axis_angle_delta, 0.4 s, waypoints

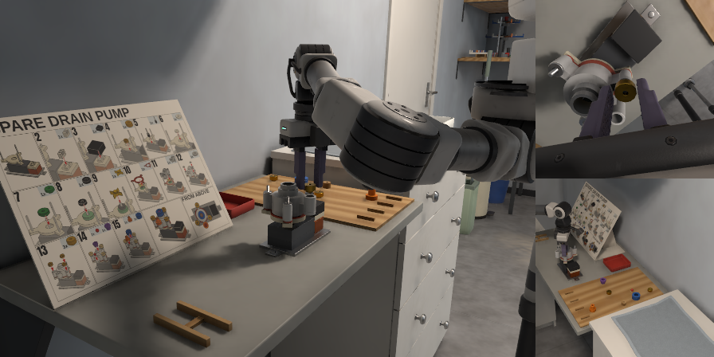R 581 -14 124, 0 0 -100, -77 -64 -1, 28. Base. Camera 419 858 363, 26 -93 -26, -96 -27 1

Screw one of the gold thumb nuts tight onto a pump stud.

position: 0.0 0.0 0.8; rotation: 0.00 0.00 1.00 31.6
base: 0.0 0.0 0.0
